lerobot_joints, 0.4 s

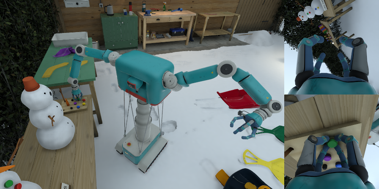R joints 68 90 -121 92 105 -31 -81, 310 -587 43, 1 1 -100, 8 100 1, 23, tips 0 -17 122, 19 0 123, 0 19 123, -18 0 122. L joints 44 134 -117 72 36 93 72, 151 712 416, 82 -39 -42, -49 -11 -86, 56, tips 0 34 123, 34 0 123, 0 -35 123, -35 0 123. Torso joints 384. Base. Camera 835 623 1028, -62 -48 -62, -62 78 1
{"right_j1.pos": 68.2, "right_j2.pos": 90.3, "right_j3.pos": -121.2, "right_j4.pos": 92.4, "right_j5.pos": 105.3, "right_j6.pos": -30.6, "right_j7.pos": -81.2, "right_grip.pos": 18, "right_thumb_x.pos": 0.0, "right_thumb_y.pos": -17.4, "right_thumb_z.pos": 122.5, "right_index_x.pos": 18.9, "right_index_y.pos": 0.0, "right_index_z.pos": 122.9, "right_middle_x.pos": 0.0, "right_middle_y.pos": 19.0, "right_middle_z.pos": 122.9, "right_ring_x.pos": -17.5, "right_ring_y.pos": 0.0, "right_ring_z.pos": 122.5, "left_j1.pos": 43.8, "left_j2.pos": 134.4, "left_j3.pos": -116.6, "left_j4.pos": 71.7, "left_j5.pos": 36.2, "left_j6.pos": 92.8, "left_j7.pos": 72.4, "left_grip.pos": 44, "left_thumb_x.pos": 0.0, "left_thumb_y.pos": 34.3, "left_thumb_z.pos": 123.0, "left_index_x.pos": 34.3, "left_index_y.pos": 0.0, "left_index_z.pos": 123.2, "left_middle_x.pos": 0.0, "left_middle_y.pos": -34.8, "left_middle_z.pos": 123.3, "left_ring_x.pos": -34.5, "left_ring_y.pos": 0.0, "left_ring_z.pos": 122.9, "t1.pos": 384.4, "forward.pos": 0.0, "left.pos": 0.0, "turn_left.pos": 0.0}

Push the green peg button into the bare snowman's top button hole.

{"right_j1.pos": 69.5, "right_j2.pos": 91.9, "right_j3.pos": -121.0, "right_j4.pos": 93.8, "right_j5.pos": 104.5, "right_j6.pos": -32.2, "right_j7.pos": -80.8, "right_grip.pos": 5, "right_thumb_x.pos": 0.0, "right_thumb_y.pos": 2.9, "right_thumb_z.pos": 109.4, "right_index_x.pos": -10.3, "right_index_y.pos": 0.0, "right_index_z.pos": 102.7, "right_middle_x.pos": 0.0, "right_middle_y.pos": -10.4, "right_middle_z.pos": 102.5, "right_ring_x.pos": 10.2, "right_ring_y.pos": 0.0, "right_ring_z.pos": 103.3, "left_j1.pos": 43.8, "left_j2.pos": 134.4, "left_j3.pos": -116.7, "left_j4.pos": 71.6, "left_j5.pos": 36.3, "left_j6.pos": 92.9, "left_j7.pos": 72.4, "left_grip.pos": 44, "left_thumb_x.pos": 0.0, "left_thumb_y.pos": 33.7, "left_thumb_z.pos": 123.0, "left_index_x.pos": 34.5, "left_index_y.pos": 0.0, "left_index_z.pos": 123.2, "left_middle_x.pos": 0.0, "left_middle_y.pos": -35.0, "left_middle_z.pos": 123.6, "left_ring_x.pos": -35.5, "left_ring_y.pos": 0.0, "left_ring_z.pos": 123.1, "t1.pos": 384.4, "forward.pos": -0.1, "left.pos": 0.0, "turn_left.pos": 0.0}
